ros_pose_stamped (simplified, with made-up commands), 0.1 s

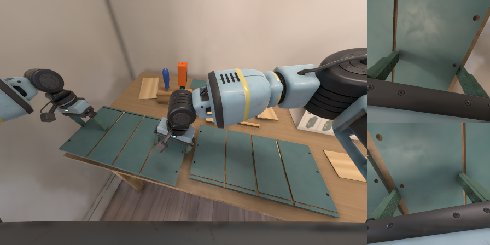R 451 43 59, 5 18 -98, 26 95 19, 110. L 541 387 67, -5 -18 -98, 25 95 -19, 110. Base. Head 0 50. Camera 214 0 477, 64 0 -77, 0 -100 0
right_pose: {position: {x: 0.4507, y: 0.0433, z: 0.0589}, orientation: {x: 0.135, y: 0.986, z: 0.095, w: 0.013}}
right_gripper: {position: 0.1100}
left_pose: {position: {x: 0.5409, y: 0.3875, z: 0.0672}, orientation: {x: -0.127, y: -0.987, z: 0.095, w: 0.013}}
left_gripper: {position: 0.1100}
base: {forward: 0.0000, left: 0.0000, turn_left: 0.000}
head: {pan: 0.001, tilt: 0.873}

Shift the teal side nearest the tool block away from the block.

right_pose: {position: {x: 0.4525, y: 0.0605, z: 0.0556}, orientation: {x: 0.133, y: 0.982, z: 0.133, w: 0.016}}
left_pose: {position: {x: 0.5372, y: 0.3672, z: 0.0581}, orientation: {x: -0.133, y: -0.982, z: 0.129, w: 0.017}}
base: {forward: 0.0000, left: -0.0001, turn_left: 0.000}
